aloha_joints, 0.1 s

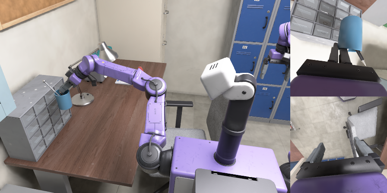R joints 152 20 39 56 93 139 145, 519 -246 1183, 0 0 -100, 0 100 0, 94. L joints 118 -1 -92 79 58 -62 44, 369 747 1086, -17 74 -65, -98 -22 0, 10. Torso joints 610. Camera -494 156 1670, 82 16 -55, 20 -98 0
[2.065, -0.013, -1.614, 1.377, 1.013, -1.075, 0.775, 0.11, 2.659, 0.350, 0.677, 0.981, 1.619, 2.432, 2.530, 1.00, 0.610]

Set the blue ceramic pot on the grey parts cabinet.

[2.246, 0.115, -1.625, 1.254, 1.027, -1.032, 0.486, 0.01, 2.660, 0.352, 0.679, 0.986, 1.620, 2.429, 2.534, 1.00, 0.610]
